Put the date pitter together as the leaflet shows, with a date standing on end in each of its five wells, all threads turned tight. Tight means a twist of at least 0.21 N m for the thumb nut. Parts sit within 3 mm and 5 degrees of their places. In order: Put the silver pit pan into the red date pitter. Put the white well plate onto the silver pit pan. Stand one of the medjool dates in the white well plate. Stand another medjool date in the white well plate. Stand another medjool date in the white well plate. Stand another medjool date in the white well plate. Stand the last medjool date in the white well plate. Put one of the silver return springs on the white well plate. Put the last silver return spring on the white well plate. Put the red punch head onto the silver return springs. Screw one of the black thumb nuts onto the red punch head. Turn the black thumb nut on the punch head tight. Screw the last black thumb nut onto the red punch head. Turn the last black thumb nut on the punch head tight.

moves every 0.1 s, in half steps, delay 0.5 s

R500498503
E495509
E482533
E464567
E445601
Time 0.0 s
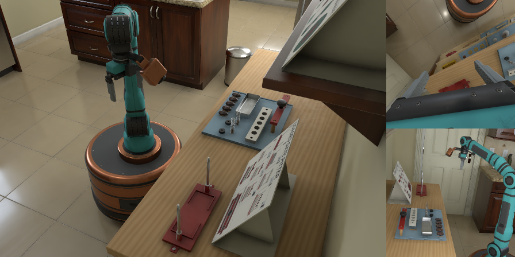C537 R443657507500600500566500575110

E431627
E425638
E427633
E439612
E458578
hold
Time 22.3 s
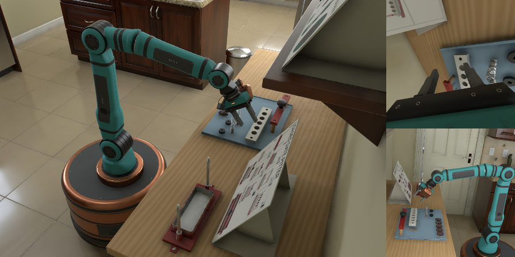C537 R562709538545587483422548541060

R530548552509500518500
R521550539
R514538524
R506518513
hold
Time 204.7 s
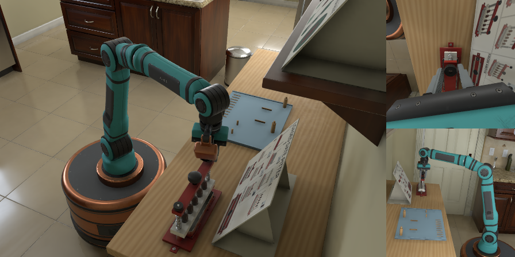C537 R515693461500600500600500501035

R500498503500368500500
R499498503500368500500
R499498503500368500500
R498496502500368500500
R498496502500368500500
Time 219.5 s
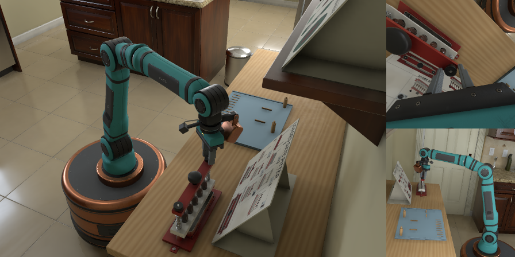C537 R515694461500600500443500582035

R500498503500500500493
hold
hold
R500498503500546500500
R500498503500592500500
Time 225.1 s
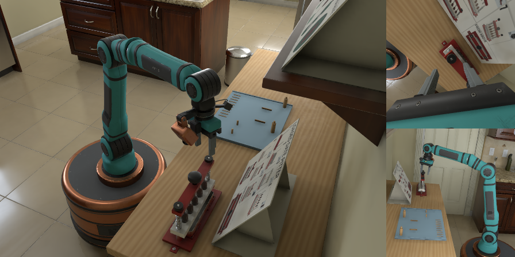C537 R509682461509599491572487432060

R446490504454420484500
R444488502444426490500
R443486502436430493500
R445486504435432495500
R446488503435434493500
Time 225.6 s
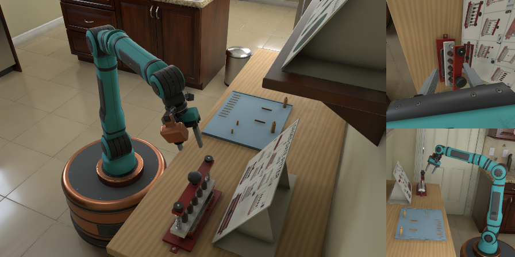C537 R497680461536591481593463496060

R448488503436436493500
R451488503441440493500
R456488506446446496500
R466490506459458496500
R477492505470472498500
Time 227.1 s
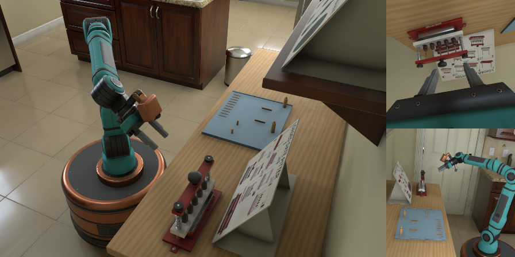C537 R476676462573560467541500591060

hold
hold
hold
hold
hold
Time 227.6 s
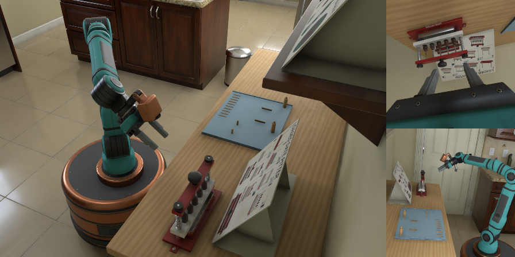C537 R476676462572560467541500591060

done
